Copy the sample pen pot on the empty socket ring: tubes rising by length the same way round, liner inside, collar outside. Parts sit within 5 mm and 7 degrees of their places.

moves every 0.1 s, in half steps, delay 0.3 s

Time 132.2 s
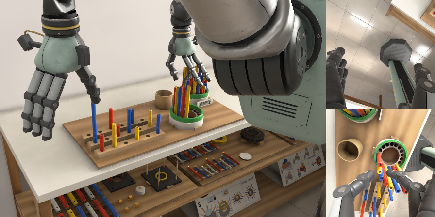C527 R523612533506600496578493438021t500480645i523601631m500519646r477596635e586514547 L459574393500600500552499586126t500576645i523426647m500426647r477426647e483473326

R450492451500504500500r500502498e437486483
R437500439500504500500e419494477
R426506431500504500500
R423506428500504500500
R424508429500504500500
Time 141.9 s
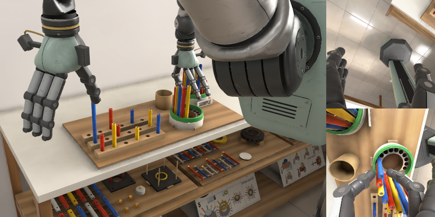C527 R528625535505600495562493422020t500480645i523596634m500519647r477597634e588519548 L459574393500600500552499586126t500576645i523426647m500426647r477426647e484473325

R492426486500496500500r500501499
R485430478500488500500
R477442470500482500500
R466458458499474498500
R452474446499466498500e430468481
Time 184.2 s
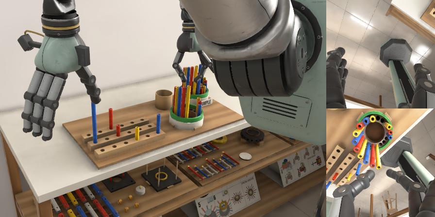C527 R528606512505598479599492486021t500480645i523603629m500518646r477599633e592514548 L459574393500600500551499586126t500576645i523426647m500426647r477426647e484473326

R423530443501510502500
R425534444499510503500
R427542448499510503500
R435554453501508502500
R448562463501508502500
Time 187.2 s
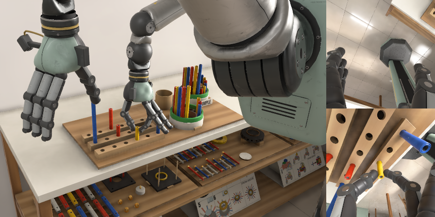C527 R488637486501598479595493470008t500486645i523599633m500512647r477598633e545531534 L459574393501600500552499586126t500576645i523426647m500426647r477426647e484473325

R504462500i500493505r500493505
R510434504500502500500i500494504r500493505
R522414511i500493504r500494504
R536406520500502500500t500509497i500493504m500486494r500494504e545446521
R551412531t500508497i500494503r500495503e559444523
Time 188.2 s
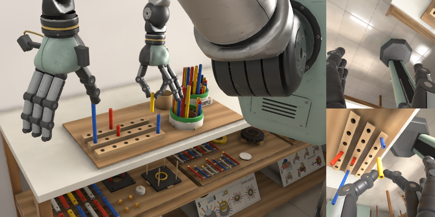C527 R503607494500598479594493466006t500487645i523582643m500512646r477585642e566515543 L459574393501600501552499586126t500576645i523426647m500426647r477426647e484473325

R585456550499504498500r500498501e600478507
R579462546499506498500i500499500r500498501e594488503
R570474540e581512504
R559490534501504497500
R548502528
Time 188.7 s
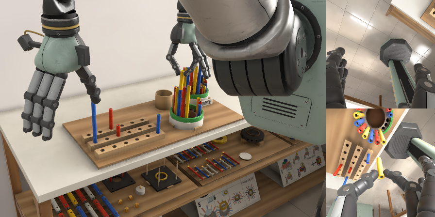C527 R524595506498598478592493462006t500487645i523578645m500512646r477582643e590511547 L459574393501600500552499586126t500576645i523426647m500426647r477426647e484473325

R537516522502502499500
R528530517500502500500
R522548511
R516572507
R510582504
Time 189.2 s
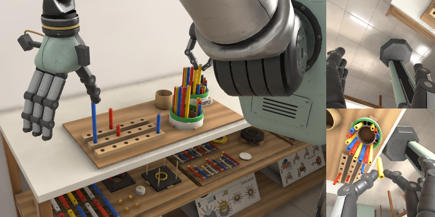C527 R537596515498598479591493459006t500487645i523577645m500512646r477581644e608517547 L459574393501600500552499586126t500576645i523426647m500426647r477426647e484473326

R505580502502502499500
R500564500
R501546497e486504503
R501526497e492502501
R501508497e498502501
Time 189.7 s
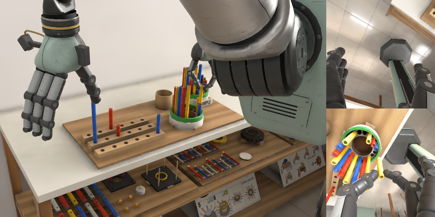C527 R540615516499598478590492458006t500487645i523577645m500512646r477581644e610524548 L459574393500600500552499586126t500576645i523426647m500426647r477426647e484473326

hold
hold
hold
hold
hold
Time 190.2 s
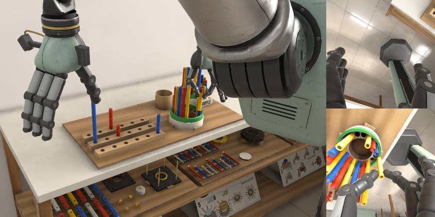C527 R540620516498598479590492458006t500487645i523577645m500512646r477581644e608525549 L459574393500600500552499586126t500576645i523426647m500426647r477426647e484474325

R499500498
hold
R501498497
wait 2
R500504504
R497510510
R499518507
R501524502
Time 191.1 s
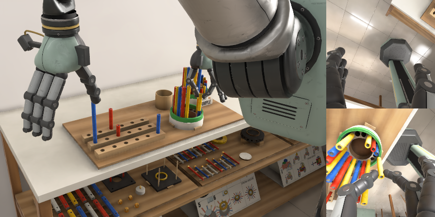C527 R540621516498598479590492458006t500487645i523577645m500512646r477581644e608525549 L459574393500600500552499586126t500576645i523426647m500426647r477426647e484474325

R499526498
R501526497
R501522497
R502516499
R502516499
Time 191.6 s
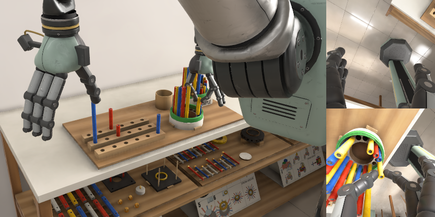C527 R539626518499598479590492458006t500487645i523577645m500512646r477581644e606527549 L459574393500600500552499586126t500576645i523426647m500426647r477426647e484474325

R502520499
R501522497e494520502
R501524497e494520502
R502516499e494510500
Re499500503
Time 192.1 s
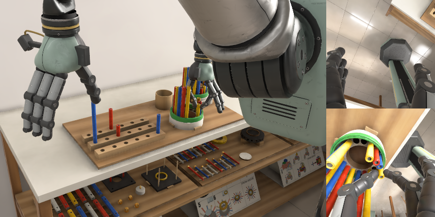C527 R540632518499598479590492458006t500487645i523577645m500512646r477581644e604529549 L459574393500600500552499586126t500576645i523426647m500426647r477426647e484474325

Rt500508497m500487495r500499500
hold
Rt500507497m500490496
Rt500502499m500496499r500501500
Rt500499500m500501500
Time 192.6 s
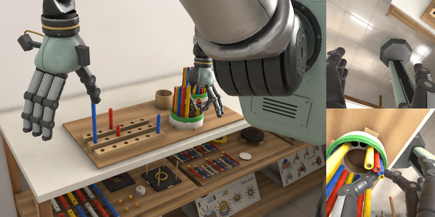C527 R540635518498598479590492458006t500488644i523577645m500512646r477581644e604532550 L459574393501600500552499586126t500576645i523426647m500426647r477426647e484473326

hold
Rt500499500m500501500
Rt500499500
Rt500497500m500503500
Rt500493500i500508496m500506500r500507496
Rt500494500i500514492m500505500r500511493
Ri500514492m500503500r500512492
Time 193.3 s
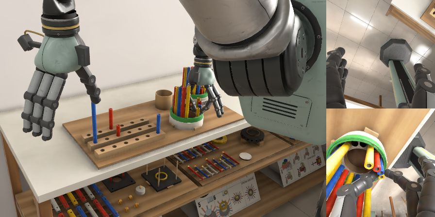C527 R539635518498598479590492458010t500486645i523577645m500514647r477581644e604532550 L459574393500600500552499586126t500576645i523426647m500426647r477426647e484473326

Ri500513492r500511492
Ri500510493r500511491
R501494497i500508494r500509493
R501472497i500507495
R502446499
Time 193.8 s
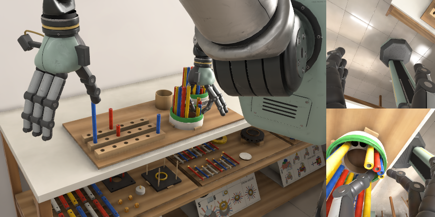C527 R540635518498598479590492458021t500480645i523593636m500519647r477595635e604532550 L459574393500600500552499586126t500576645i523426647m500426647r477426647e484473326

R502420499i500503497
R501404497
R493406494498498501500
R483422490i500504496e486466497
R475444486499496498500i500504496
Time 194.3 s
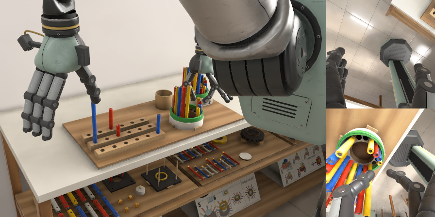C527 R539622518498598479590493458021t500479645i523601630m500519647r477602629e607529549 L459574393501600500552499586126t500576645i523426647m500426647r477426647e484473326

R465460484499492498500i500504496
R452476478498490501500i500504496
R439488473496490502500i500504496
R424506466496488502500i500504496
R411520461496484502500
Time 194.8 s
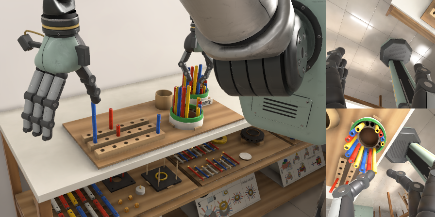C527 R532605515499598478592492462021t500479645i523599632m500519647r477602629e604521549 L459574393500600500552499586126t500576645i523426647m500426647r477426647e483473326

R405530459494484502500
R405532459494484502500
R405532459497484503500i500504496e393504470
R407532458497484503500
R408534460496484502500
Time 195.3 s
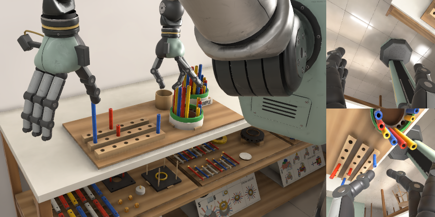C527 R509610505502597474596492475021t500479645i523599633m500519647r477602629e578519547 L459574393500600500552499586126t500576645i523426647m500426647r477426647e484473326

R410538459494484502500
R417552465496486502500i500504496
R429564468497488503500
R450568477
R471566488499496503500
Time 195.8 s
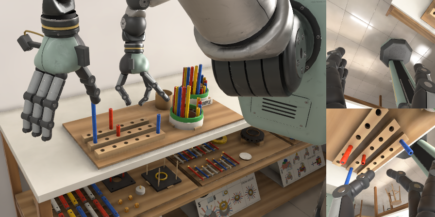C527 R483620495505595470599492491021t500479645i523598633m500519647r477602629e549523536 L459574393500600500552499586126t500576645i523426647m500426647r477426647e484473325

R490552496i500504496
R499534498
R503516503i500506494
R503504501
hold
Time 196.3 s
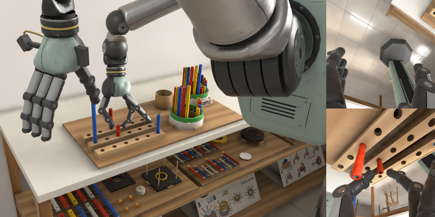C527 R473637490506595469600492497021t500479645i523598633m500519647r477602629e535533525 L459574393501600500552499586126t500576645i523426647m500426647r477426647e484473325

Ri500504496
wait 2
R505498502
hold
Ri500504496
hold
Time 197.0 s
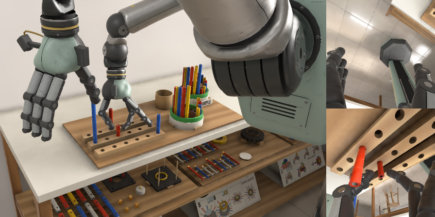C527 R473638490506595470600493496021t500479645i523598633m500519647r477602629e535535525 L459574393501600501552499586126t500576645i523426647m500426647r477426647e484473325

hold
Rt500503500m500496500
Rt500505500m500495500
Rm500495500
Rt500505500m500495500
Rt500505500m500495500
Rt500502500i500504496m500497499
Rt500505498i500503498m500492496r500498502
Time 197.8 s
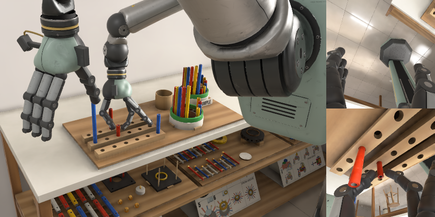C527 R473638491506595470600493496014t500483645i523598633m500515647r477602629e535535525 L459574393501600500552499586126t500576645i523426647m500426647r477426647e484473325

Rt500508496i500499501m500486493r500494505
R503486501t500509496i500496503m500485494
R505464502t500509496i500493505r500494505
R512438504500502500500i500493505m500486494r500494505
R525420507500506500500i500493505r500494505
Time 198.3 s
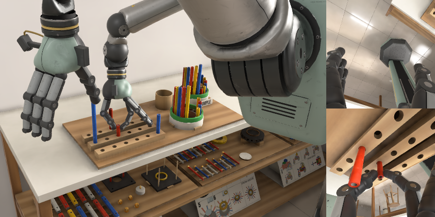C527 R473638491506595470600493496007t500486644i523599633m500511646r477599632e535534525 L459574393501600500552499586126t500576645i523426647m500426647r477426647e484473325

R540412514500510500500i500493504r500494504e546450533
R558416522500514500500i500493504r500496503e565452543
R571426527499518498500e580464549
R581442534499520498500i500495503r500496502e591476549
R585450534499522498500i500495503r500499501e599482546
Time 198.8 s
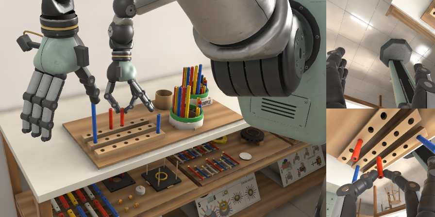C527 R477622492504595470599493492006t500487644i523589640m500511646r477591638e542525531 L459574393501600501552499586126t500576645i523426647m500426647r477426647e484473325

R590454535499524498500e605488541
R590456535500524500500i500498501r500498501e609492534
R590458535500524500500r500499501e609494525
R589458533499524498500
R588458531499524498500i500499500r500499501
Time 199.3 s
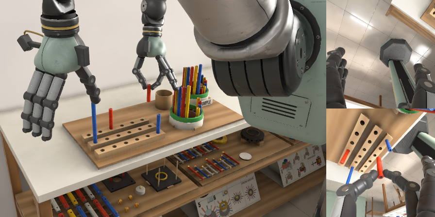C527 R501604502497595470595493469006t500487644i523581644m500511646r477589640e576518546 L459574393501600501552499586126t500576645i523426647m500426647r477426647e484473325

R581466530499522498500t500509496r500500499
R573478526499520498500
R561492523499516498500i500498501r500502499
R546504518499512498500
R536516514499510498500
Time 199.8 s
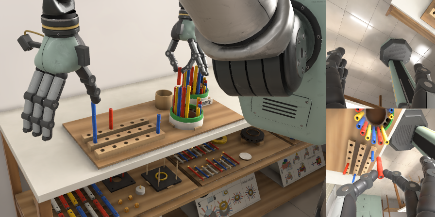C527 R524594510490595471586493449006t500487644i523579645m500511646r477586642e605520548 L459574393501600501552499586126t500576645i523426647m500426647r477426647e484473325

R530530509500508500500
R525546507502504499500
R519566505502502499500
R510574503500502500500
R504572500
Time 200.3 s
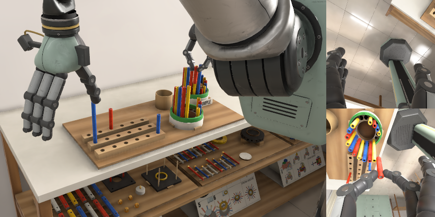C527 R535597514487595471580493441006t500487644i523578645m500511646r477587641e616525547 L459574393501600500552499586126t500576645i523426647m500426647r477426647e484473326

R502560499e490508502
R501542497
R499522498
R501508497
hold
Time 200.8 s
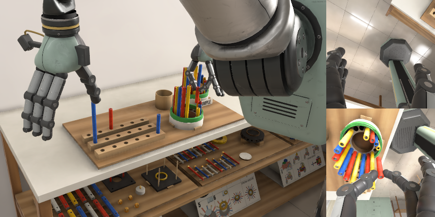C527 R537616515488595471579492440006t500487644i523577646m500511646r477587641e616530547 L459574393500600500552499586126t500576645i523426647m500426647r477426647e484473326

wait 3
R501498497
hold
hold
R500504496
R500510496
R501524497
R501536497
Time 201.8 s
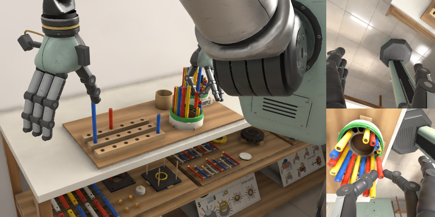C527 R537619515487595472579492440006t500487644i523577646m500511646r477587641e616530548 L459574393500600500552499586126t500576645i523426647m500426647r477426647e484473326

R501540497
R502538499
R501530497
R502520499
R502516499
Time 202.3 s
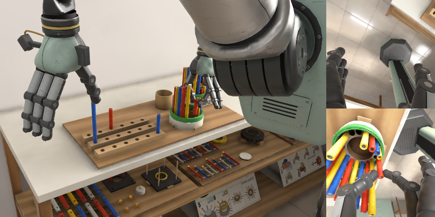C527 R537628515488595471579492440006t500487644i523577646m500511646r477587641e613533548 L459574393500600500552499586126t500576645i523426647m500426647r477426647e484473326

R501518497
R501522497
R499524498
R502516499
hold
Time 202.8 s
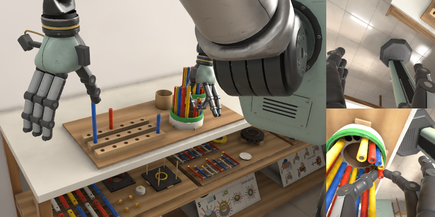C527 R537634515487595471579492440006t500487644i523577646m500511646r477587641e611535549 L459574393500600500552499586126t500576645i523426647m500426647r477426647e484473326

hold
hold
Rt500507498m500489496
Rt500502499m500496499r500501500
Rt500499500m500501500
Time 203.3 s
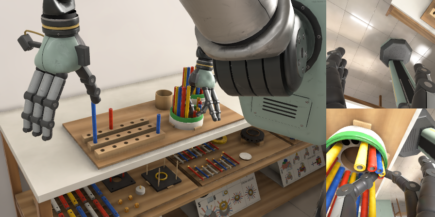C527 R537637515487595472579492440006t500487644i523577646m500511646r477587641e611535549 L459574393500600500552499586126t500576645i523426647m500426647r477426647e484473326

hold
Rt500499500
Rt500499500m500501500
Rt500497500m500503500
Rt500495500m500505500
Rt500496500i500503499
Ri500514492r500508495
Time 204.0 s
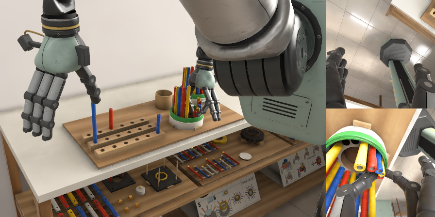C527 R537637515487595472579492440010t500485644i523577646m500513646r477588641e611535549 L459574393501600500552499586126t500576645i523426647m500426647r477426647e484473326

R499494498t500498500i500514492m500502500r500511492
R500472500i500514492
R499448503i500513491r500508493
R494428513504496498500i500511492r500505495e502472499
R486420525507490495500r500504496
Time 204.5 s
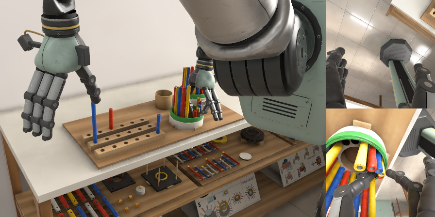C527 R537637515487595472579492440019t500481644i523587640m500518646r477593637e611535549 L459574393500600500552499586126t500576645i523426647m500426647r477426647e484473326

R476428542509484494500i500504496
R470446553511480491500
R464466564515476490500i500503497
R457480576520470492500i500503498
R458500577520470492500e419470498
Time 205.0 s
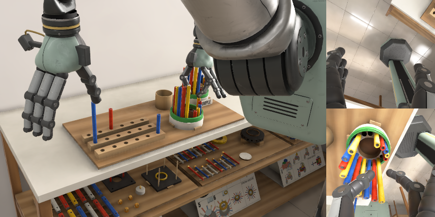C527 R534619521491596475583493445021t500480644i523600631m500518646r477602630e610529549 L459574393500600500551499586126t500576645i523426647m500426647r477426647e483473326

R461514574521472494500i500503497e422476495
R467526561519476494500e436496496
R476540547514482497500e446510496
R484554535510488498500
R491558521506492500500
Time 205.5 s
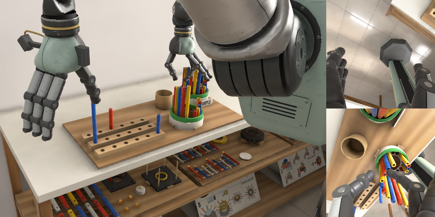C527 R523616542504599490594493467021t500480644i523602630m500518646r477602629e590521549 L459574393500600500552499586126t500576645i523426647m500426647r477426647e484473326

R495548509
R499534503503500501500
R502516499
hold
hold
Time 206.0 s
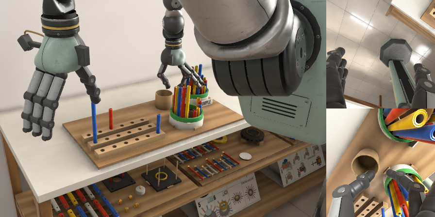C527 R519630550507600498597493477021t500480644i523603629m500518646r477602629e580526548 L459574393500600500552499586126t500576645i523426647m500426647r477426647e484473325

hold
R499508498
R501518497
R502524499
R502524499
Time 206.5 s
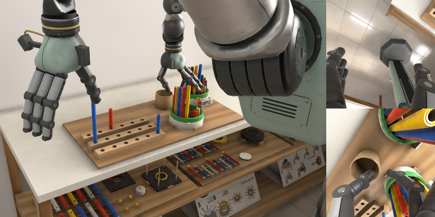C527 R519632551506600499597494477021t500480644i523603629m500518646r477602629e580527548 L459574393500600500552499586126t500576645i523426647m500426647r477426647e484473325

R502518499
R502510499
hold
hold
R501498497
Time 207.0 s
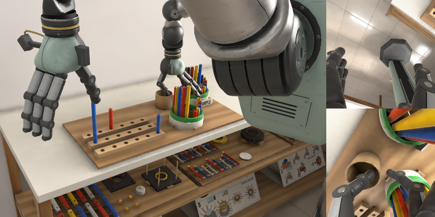C527 R519638551506600499597493477021t500480644i523603629m500518646r477602629e578530548 L459574393501600500552499586126t500576645i523426647m500426647r477426647e484473325

hold
Rm500499500
Rt500504500m500496500
hold
Rm500496500
Rt500504500m500496500
Rm500496500
Rt500504500m500496500
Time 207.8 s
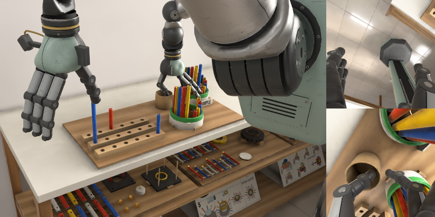C527 R519638551506600499597494477016t500482644i523603629m500516646r477602629e578530548 L459574393500600500552499586126t500576645i523426647m500426647r477426647e484473325

Rm500496500
Rt500504500m500495500
hold
Rt500504500m500495500
Rt500504501
Rt500501500m500497499
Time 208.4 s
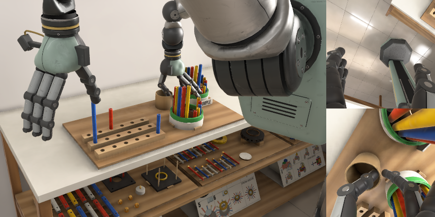C527 R519638551506600499597494477003t500488644i523603629m500509646r477602629e578530548 L459574393501600500552499586126t500576645i523426647m500426647r477426647e484473325

Rt500503498i500496503m500492496r500498502
Rt500506496i500494505m500487493r500495504
Rt500507496i500494505r500494505
R502494499t500508497i500494505r500494505
R502472499i500494505r500494505
R503446497i500493505r500493505
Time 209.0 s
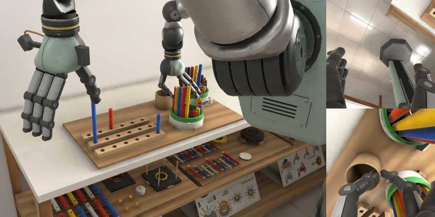C527 R519638551506600499597494477000t500490644i523599632m500506646r477599632e578530548 L459574393501600500552499586126t500576645i523426647m500426647r477426647e484473325

R506420493500496500500i500493504r500493504
R511404489500490500500i500493504r500493504e523454499
R513406484500480500500i500493504r500493504e520448496
R517418478500470500500i500493504r500493504e519442492
R520434475499466498500i500493504r500494503
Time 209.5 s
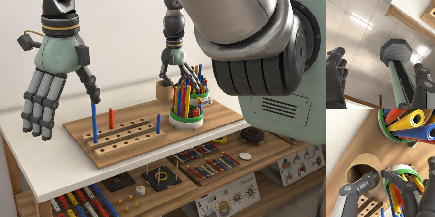C527 R520623550506600499598494480000t500490644i523588640m500506646r477588639e583523548 L459574393501600500552499586126t500576645i523426647m500426647r477426647e484473325

R523446476499464498500i500494503r500494503
R521458476500462500500i500495502r500495503e517468493
R521464476500462500500e513462490
R522468474499464498500
R520470475500464500500
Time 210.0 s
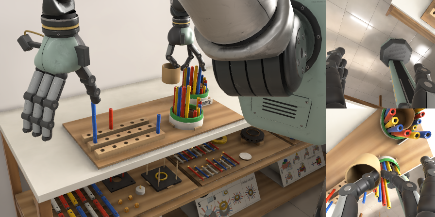C527 R524606544506600500599494509000t500490644i523580644m500506646r477581643e588513547 L459574393501600500552499586126t500576645i523426647m500426647r477426647e484473325

R521472476500464500500
R523476476500464500500
R522478474499462498500e513484495
R522478474499462498500e511472491
R520482475500464500500e514478492
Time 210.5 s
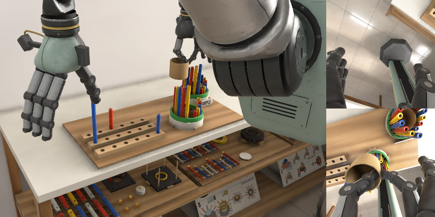C527 R529598538505600502591494542000t500490644i523577645m500506646r477578645e594507546 L459574393501600500552499586126t500576645i523426647m500426647r477426647e484473326

R521488476500466500500e514490497
R518500480500474500500
R512510487500484500500
R508510493
hold
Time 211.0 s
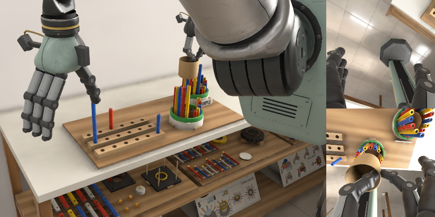C527 R535595531504600504570494571000t500490644i523577645m500506646r477578645e600503544 L459574393500600500552499586126t500576645i523426647m500426647r477426647e483473326

hold
hold
R500504500498500501500
R500512500
R500528500498500501500
R500542500
